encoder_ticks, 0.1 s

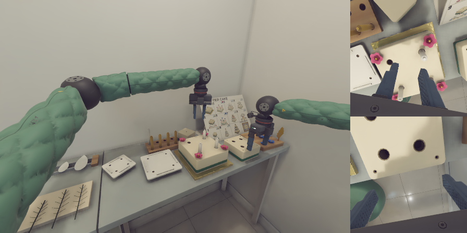R joints 112 59 -108 106 -79 88 -164, 751 -369 100, 0 0 -100, 48 -88 0, 108. L joints 109 17 -94 82 108 -94 62, 821 -75 222, 0 0 -100, -5 -100 0, 34. Torso joints 468. Base. Head 4 20. Camera 155 2 467, 93 7 -35, 8 -100 0
3326,2720,820,3249,1146,3052,178,108,3293,2242,978,2984,3272,979,2757,34,468,0,0,2048,2098,2274

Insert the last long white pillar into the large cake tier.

3326,2720,820,3248,1146,3052,177,108,3301,2296,983,3008,3273,961,2690,34,467,0,0,2048,2098,2274
